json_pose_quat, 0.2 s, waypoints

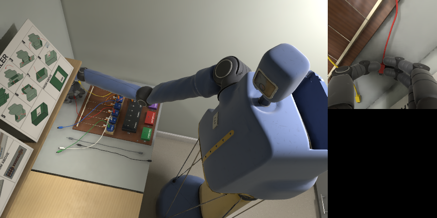R 895 -594 12, 0 0 -100, 91 41 0, 6, tips 0 -16 158, 15 11 160, -15 14 160. Base. Camera 511 478 1557, -13 -54 -83, -99 5 12
{"arm": {"position": [0.895, -0.594, 0.012], "rotation": [0.003, -0.542, -0.840, 0.000], "gripper": 0.006, "thumb": [0.000, -0.016, 0.158], "index": [0.015, 0.011, 0.160], "middle": [-0.015, 0.014, 0.160]}, "base": [0.000, 0.000, 0.000]}

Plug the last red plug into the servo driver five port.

{"arm": {"position": [0.894, -0.593, 0.020], "rotation": [0.004, -0.542, -0.840, 0.000], "gripper": 0.000, "thumb": [0.000, -0.013, 0.157], "index": [0.015, 0.008, 0.159], "middle": [-0.015, 0.010, 0.158]}}
